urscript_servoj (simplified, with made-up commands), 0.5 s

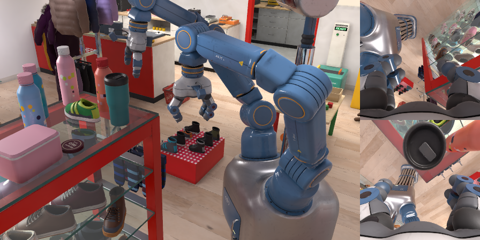R joints 2 27 42 50 -43 109 108, 491 -182 1691, 16 -2 -99, 4 -100 3, 94, tips 0 -59 116, 15 58 117, -15 58 117. L joints 23 20 75 92 -31 99 -119, 350 67 1616, 0 0 -100, 99 13 0, 58, tips 0 41 115, 15 -40 117, -16 -39 118. Torso joints 535. Camera 556 914 2033, -18 -88 -45, -98 20 0
right: servoj([0.0419, 0.4772, 0.7364, 0.8699, -0.7563, 1.9088, 1.8888])
right: rq_move(46)
right: set_thumb([0.000, -0.059, 0.116])
right: set_index([0.015, 0.058, 0.117])
right: set_middle([-0.015, 0.058, 0.117])
left: servoj([0.3954, 0.3498, 1.3044, 1.6006, -0.5439, 1.7345, -2.0832])
left: rq_move(126)
left: set_thumb([0.000, 0.041, 0.115])
left: set_index([0.015, -0.040, 0.117])
left: set_middle([-0.016, -0.039, 0.118])
set_torso([0.535])

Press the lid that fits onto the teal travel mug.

right: servoj([0.1002, 0.3624, 0.7515, 1.0138, -0.6702, 1.8802, 1.9236])
right: rq_move(45)
right: set_thumb([0.000, -0.060, 0.116])
right: set_index([0.016, 0.058, 0.117])
right: set_middle([-0.015, 0.058, 0.118])
left: servoj([0.3946, 0.3477, 1.3054, 1.6027, -0.5428, 1.7339, -2.0810])
left: rq_move(127)
left: set_middle([-0.016, -0.040, 0.117])
